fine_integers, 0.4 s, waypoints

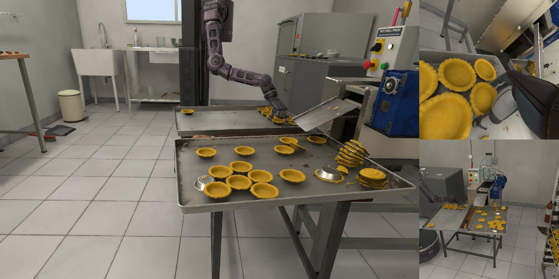R 490 -356 21, 0 0 -100, 88 -47 0, 48, tips 12 -2 104, 12 81 105, 5 38 54, -9 35 49, -18 34 44. Base. Camera 561 -1525 359, -32 87 -37, 94 35 2
48997,-35638,2124,-26950,-16116,75,4798,1213,-152,10433,1243,8056,10513,540,3756,5426,-872,3472,4906,-1812,3415,4411,0,0,0

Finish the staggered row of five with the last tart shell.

48186,-35692,4879,-26914,-16259,45,5029,1213,-352,10433,1248,8318,10508,540,3689,6071,-868,3459,5327,-1725,3275,4902,-22,-30,0
